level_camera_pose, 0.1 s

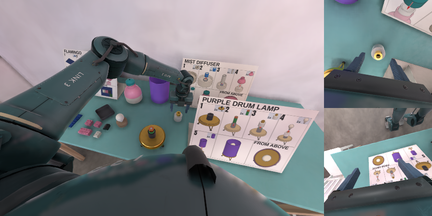R 419 217 68, 0 100 0, -97 0 25, 110. L 98 486 412, 0 100 0, 99 0 -11, 73. Base. Head 14 49. Camera 572, 0 75 66, 100 0 0
R605554267500600500403500525110 L525621353500600500599500489073 B500500500 E500500

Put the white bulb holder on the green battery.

L525629353500600500599500489067
